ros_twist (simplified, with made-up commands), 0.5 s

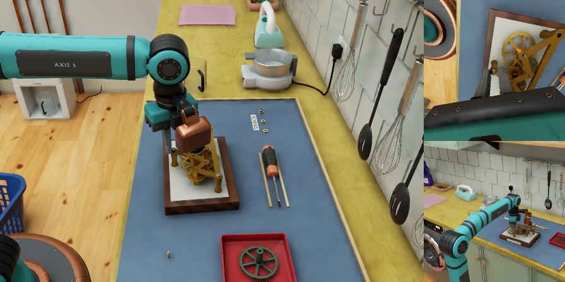R 595 43 104, 0 0 -100, 89 46 0, 17. Camera 654 -714 694, 3 79 -61, 100 -4 1

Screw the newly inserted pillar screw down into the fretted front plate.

twist: {linear: {x: 0.000, y: -0.001, z: 0.002}, angular: {x: 0.01, y: 0.01, z: 2.10}}
gripper: {position: 0.017}
